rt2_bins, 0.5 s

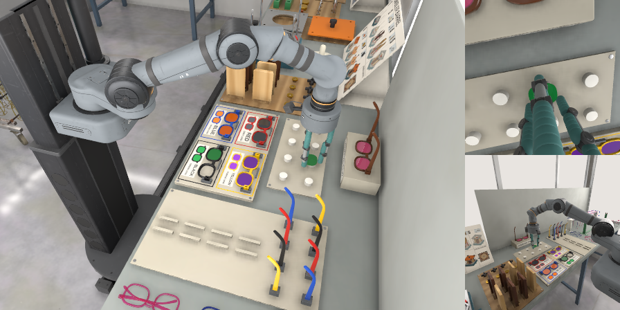R 681 89 23, 1 -1 -100, 54 -84 1, 46. Camera 657 -666 768, -20 67 -72, 96 28 0

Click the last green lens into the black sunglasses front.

0 113 125 142 128 128 128 170
